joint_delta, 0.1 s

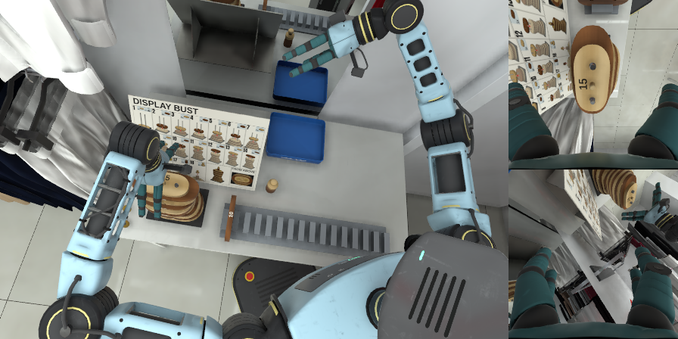R joints 85 33 -47 75 101 -84 -73, 585 -84 475, 23 74 -64, -52 65 56, 112, tips 19 -66 131, 19 66 131, -19 66 131, -19 -66 131. L joints 96 64 -84 102 95 -101 9, 470 309 294, 0 1 -100, -88 48 0, 112, tips 18 93 114, 19 -93 114, -19 -93 114, -19 93 114. Torso joints 729. Base. Camera 203 226 1006, 28 -20 -94, -35 -93 9

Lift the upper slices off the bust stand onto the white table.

Rt500500500i500500500m500500500r500500500 L454513484519470559502500t500487508i500512508m500512507r500488507 B500500500
